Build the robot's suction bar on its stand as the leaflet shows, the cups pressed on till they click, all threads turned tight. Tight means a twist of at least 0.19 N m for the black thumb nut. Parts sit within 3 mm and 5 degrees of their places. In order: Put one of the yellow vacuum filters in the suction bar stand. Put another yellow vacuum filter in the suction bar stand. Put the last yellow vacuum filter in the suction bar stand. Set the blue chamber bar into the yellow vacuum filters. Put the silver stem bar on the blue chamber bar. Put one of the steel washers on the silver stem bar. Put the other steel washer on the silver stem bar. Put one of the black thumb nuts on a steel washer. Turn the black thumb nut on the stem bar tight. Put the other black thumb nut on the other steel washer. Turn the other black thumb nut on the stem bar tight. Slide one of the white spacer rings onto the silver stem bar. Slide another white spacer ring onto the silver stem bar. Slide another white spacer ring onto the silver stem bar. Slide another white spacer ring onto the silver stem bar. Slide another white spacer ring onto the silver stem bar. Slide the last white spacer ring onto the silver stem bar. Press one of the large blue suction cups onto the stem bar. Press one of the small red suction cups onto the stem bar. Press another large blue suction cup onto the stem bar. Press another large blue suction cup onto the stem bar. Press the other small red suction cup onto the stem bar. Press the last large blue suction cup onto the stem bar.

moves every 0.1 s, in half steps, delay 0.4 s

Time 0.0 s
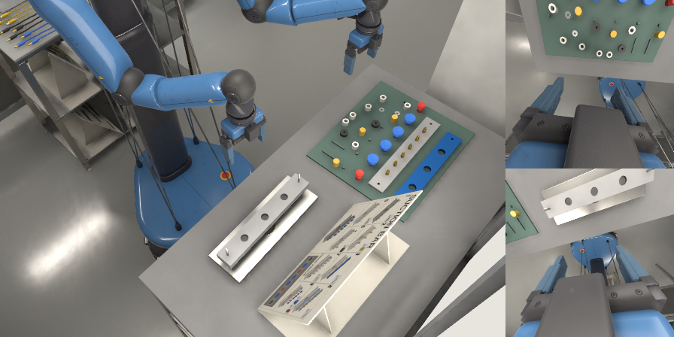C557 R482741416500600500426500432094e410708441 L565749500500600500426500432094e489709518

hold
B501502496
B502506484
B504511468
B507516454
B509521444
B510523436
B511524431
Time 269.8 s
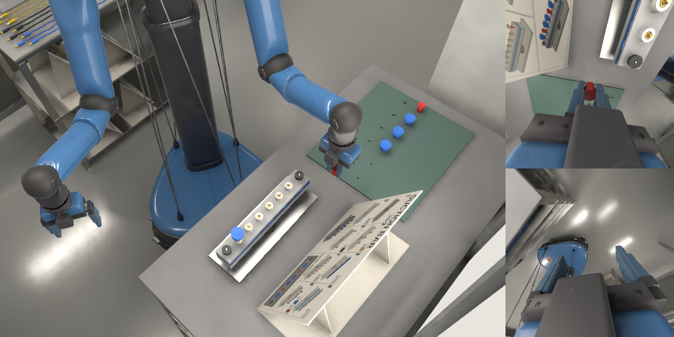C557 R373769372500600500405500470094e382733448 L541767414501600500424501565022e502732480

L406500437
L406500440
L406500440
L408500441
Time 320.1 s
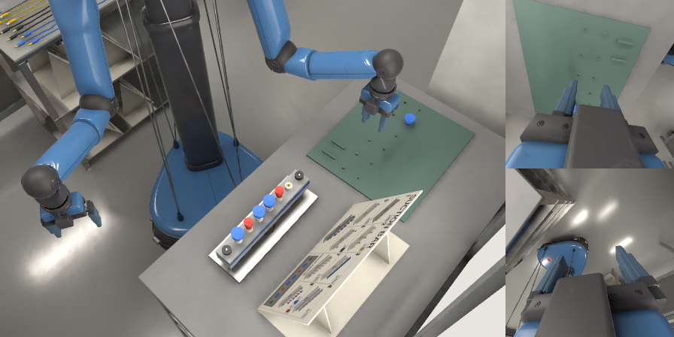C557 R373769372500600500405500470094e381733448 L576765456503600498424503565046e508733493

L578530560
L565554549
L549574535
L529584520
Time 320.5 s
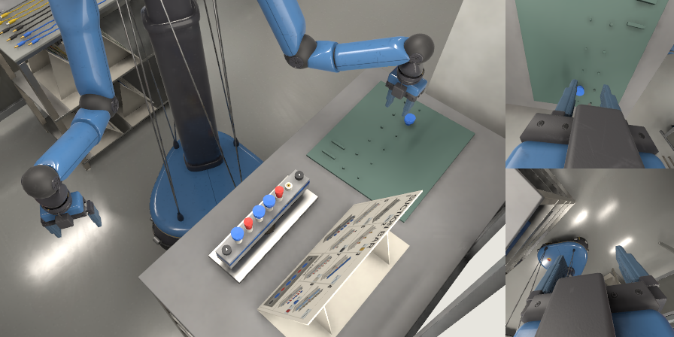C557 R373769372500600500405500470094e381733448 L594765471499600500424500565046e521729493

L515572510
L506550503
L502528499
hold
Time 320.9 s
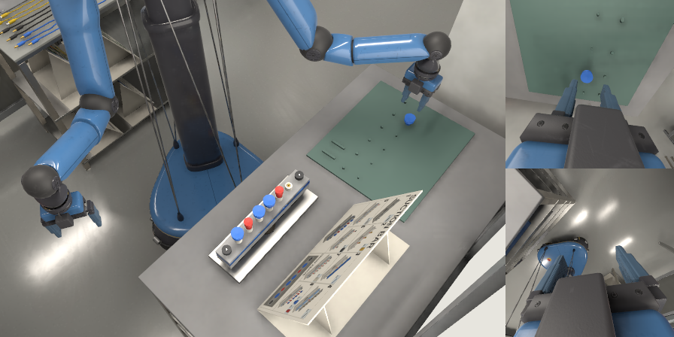C557 R373768372500600500405500470094e381733448 L609776482499600500424499565046e531724496

hold
hold
L500502500
L500510500
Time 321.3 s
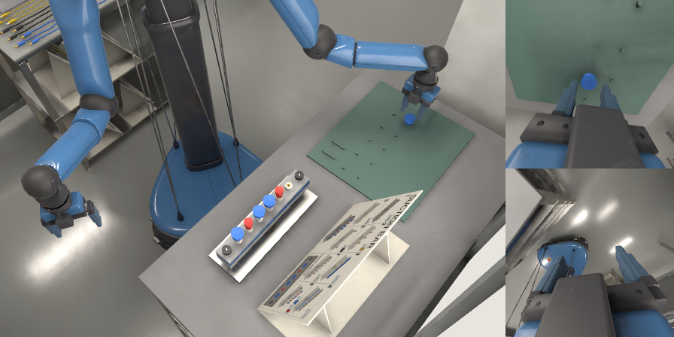C557 R373769372500600500405500470094e381733448 L611788483500600500424500565046e532724496

L500520500
L500528500
L500532500
L500528500
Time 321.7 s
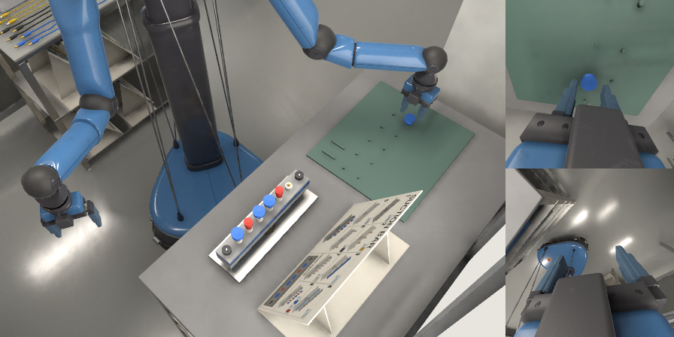C557 R373769372500600500405500470094e381733448 L611789483500600500424500565046e532724496

L500522500
L500512500
hold
hold
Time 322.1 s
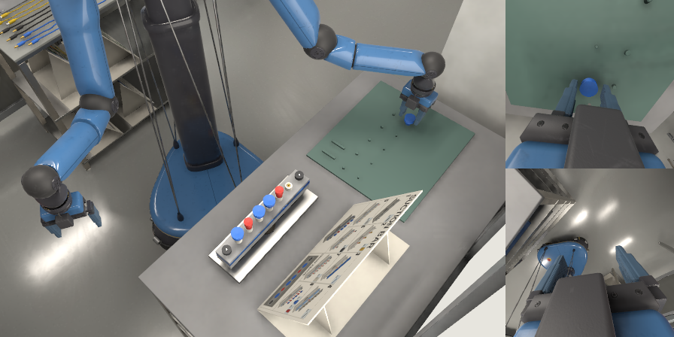C557 R373769372500600500405500470094e381733448 L611794483500600500424500565046e533723496

L500498500500498500460
L500500500500498500460
L500500500500500500460
hold
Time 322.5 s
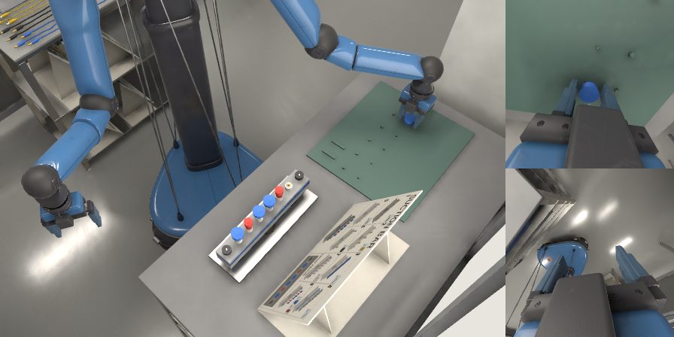C557 R373769372500600500405500470094e381733448 L611797483500600500424500565046e534723496

hold
L498500501500500500467
hold
hold
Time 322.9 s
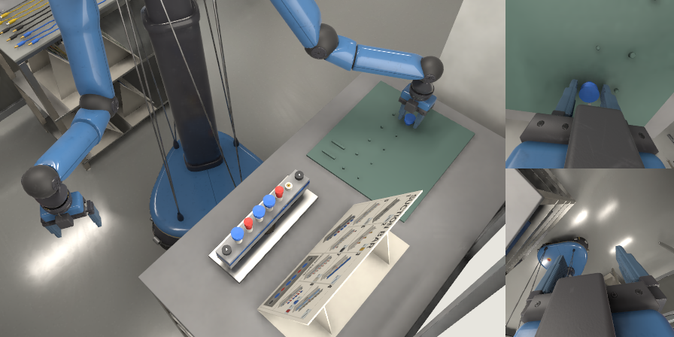C557 R373769372500600500405500470094e381733448 L611797483500600500424500565033e534723496

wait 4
L500482500
L499460498
L493436495
L484420488
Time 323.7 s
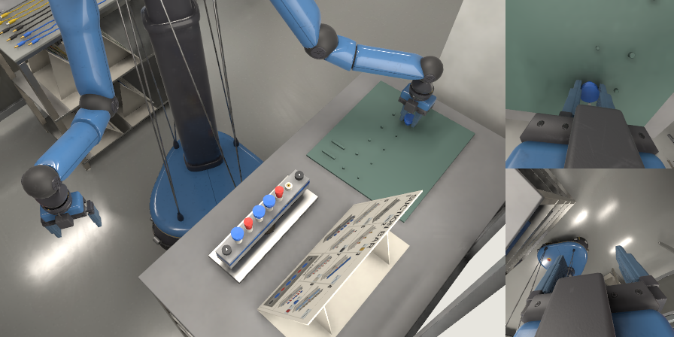C557 R373769372500600500405500470094e381733448 L611797483500600500424500565032e533723496

L466416475
L450422463501500502500
L436438453
L427452446
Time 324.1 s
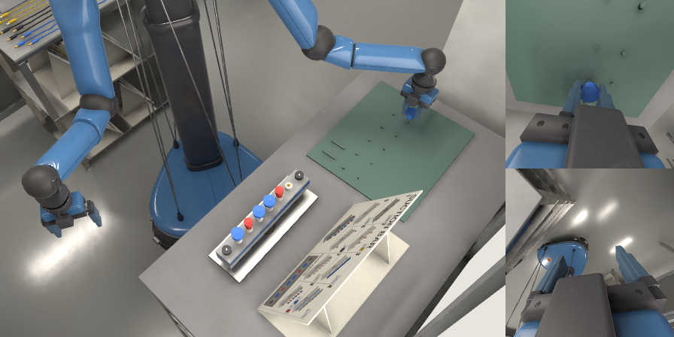C557 R373768372500600500405500470094e382733448 L610787482500600500424500565032e531724496

L421464443
L419474439
L416484439497500499500
L415490437496500497500
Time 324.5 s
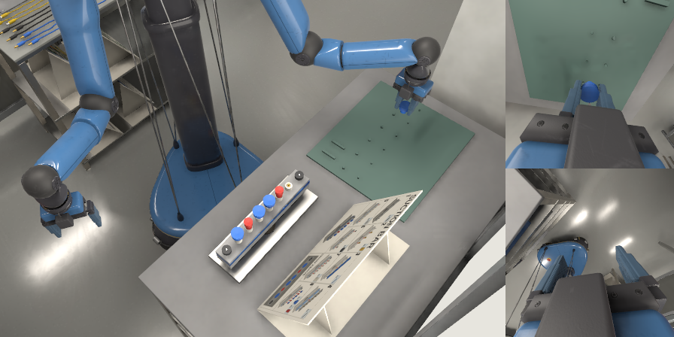C557 R373769372500600500405500470094e381733448 L598771474500600501424500565032e524728494

L415494437498500496500
L417498436496500497500
L417500436
L415502437497500499500
